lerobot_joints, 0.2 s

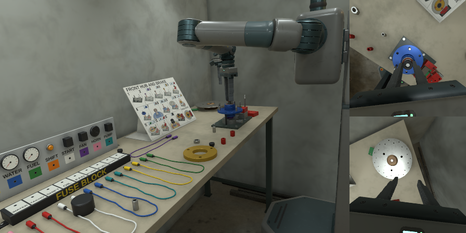R joints 106 47 -111 97 -80 80 77, 631 -311 184, 0 0 -100, -50 -86 0, 69. L joints 100 26 -104 127 -89 77 -36, 448 69 145, 0 0 -100, 71 -71 0, 34. Torso joints 705. Base. Camera -61 1304 394, 56 -79 -24, -82 -56 -9
{"right_j1.pos": 106.1, "right_j2.pos": 46.9, "right_j3.pos": -110.6, "right_j4.pos": 96.7, "right_j5.pos": -80.2, "right_j6.pos": 80.3, "right_j7.pos": 77.2, "right_grip.pos": 54, "left_j1.pos": 99.7, "left_j2.pos": 26.0, "left_j3.pos": -104.0, "left_j4.pos": 126.6, "left_j5.pos": -88.8, "left_j6.pos": 77.0, "left_j7.pos": -35.5, "left_grip.pos": 27, "t1.pos": 705.3, "forward.pos": 0.0, "left.pos": 0.0, "turn_left.pos": 0.0}

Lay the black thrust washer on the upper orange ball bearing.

{"right_j1.pos": 106.1, "right_j2.pos": 46.8, "right_j3.pos": -110.6, "right_j4.pos": 96.7, "right_j5.pos": -80.2, "right_j6.pos": 80.3, "right_j7.pos": 77.3, "right_grip.pos": 54, "left_j1.pos": 98.1, "left_j2.pos": 25.9, "left_j3.pos": -104.9, "left_j4.pos": 126.4, "left_j5.pos": -91.0, "left_j6.pos": 76.4, "left_j7.pos": -35.2, "left_grip.pos": 19, "t1.pos": 705.3, "forward.pos": 0.0, "left.pos": 0.1, "turn_left.pos": 0.0}
